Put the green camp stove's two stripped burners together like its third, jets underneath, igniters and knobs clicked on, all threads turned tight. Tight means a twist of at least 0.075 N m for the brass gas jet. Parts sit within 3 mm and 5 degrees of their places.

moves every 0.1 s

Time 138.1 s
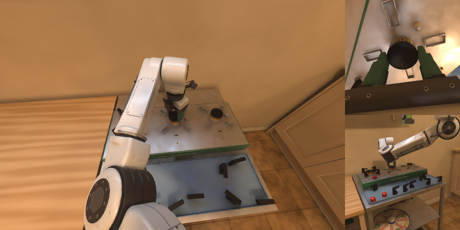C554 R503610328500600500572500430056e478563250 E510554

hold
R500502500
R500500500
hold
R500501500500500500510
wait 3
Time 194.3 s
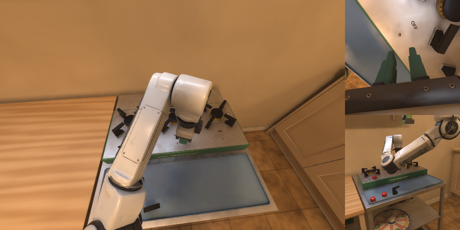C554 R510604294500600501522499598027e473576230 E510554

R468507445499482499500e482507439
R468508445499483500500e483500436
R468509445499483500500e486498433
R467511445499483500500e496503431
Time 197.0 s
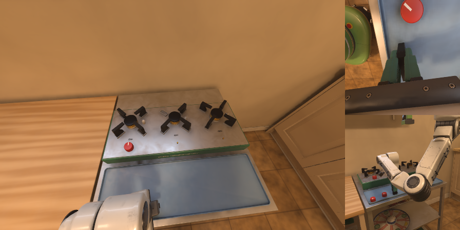C554 R480628242500600501476499597014e480585161 E510554

hold
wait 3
R501487513500502500500
R502474527500505500500e477490533
R504466541499509500500e469484549
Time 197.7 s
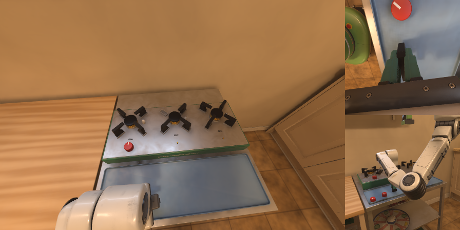C554 R480622248500600500479500598014e475583167 E510554

R505465550499513500500e469480560
R506467556500515500500e473477565
R506469558501517501500
R505471559501518500500
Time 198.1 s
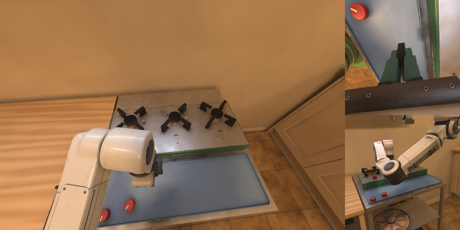C554 R482610267500600499496501600014e463574194 E510554

R505473560501519500500
R505475561501519500500
R506477562501520500500e504477561
R505480563501520500500e514487561
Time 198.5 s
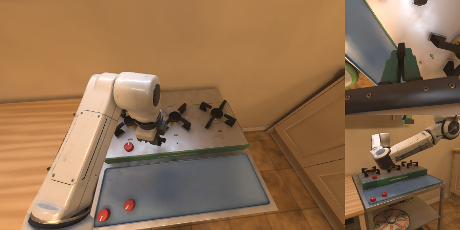C554 R484599293500600499524501597014e461562221 E510554

R505484563501519501500e523494560
R505489564501518501500e529495559
R505496564501517501500e533496556
R504510560500515501500e535498549
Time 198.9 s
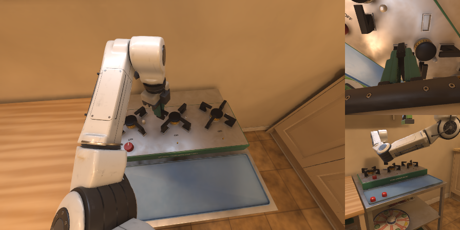C554 R487593324500600500552500585014e473559246 E510554

R503523553501513501500e534499541
R502533534501508501500e524505523
R500535516e513510508
R497523504501501501500e505510500
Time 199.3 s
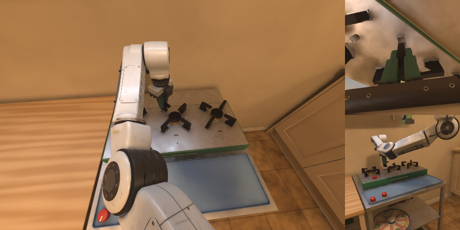C554 R489605340500600500563500578014e484560258 E510554

R498508500e501504499
R498500499500500500500
hold
hold
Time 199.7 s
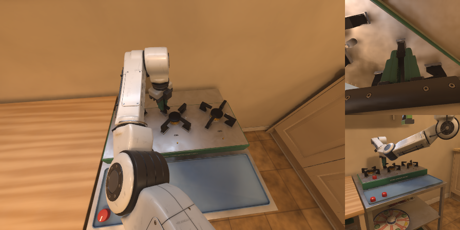C554 R488607340500600500563500578014e484562258 E510554

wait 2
R500501500
R500504500
R500506500
R500506499
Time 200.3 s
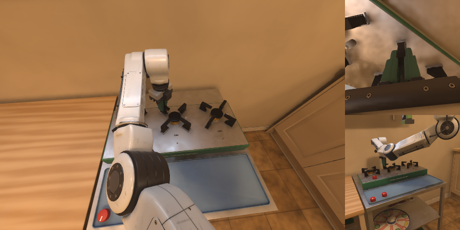C554 R488609340500600500563500578014e484562258 E510554

R500507499
R500507500
R500505500
hold
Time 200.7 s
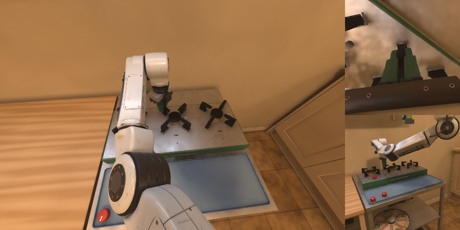C554 R488611340500600500563500578014e485563257 E510554

hold
R500501500500500500510
R500501500500500500508
hold
hold
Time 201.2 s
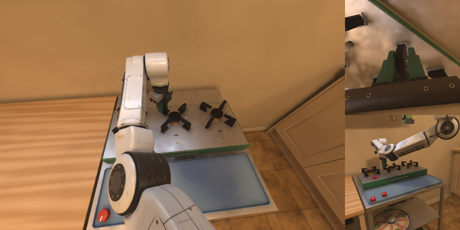C554 R488611340500600500563500578024e485563258 E510554

hold
hold
R500492500
R500479500
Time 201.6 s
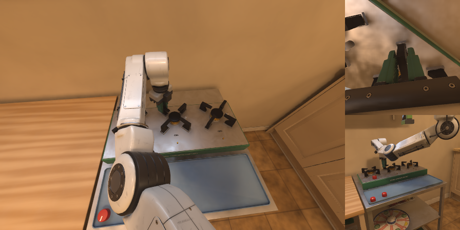C554 R488609340500600499563500578022e485563258 E510554

R497472493501500500500
R491475480
R483483465500499500527
R477490452500499500500
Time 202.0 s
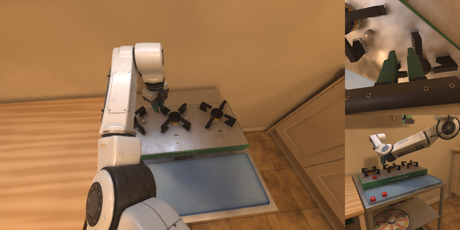C554 R483600329499600501562500578022e478562251 E510554

R474497445500499500500e477522452
R473501443e478519449
R473504443499498499500e478512447
R473506442e482511445
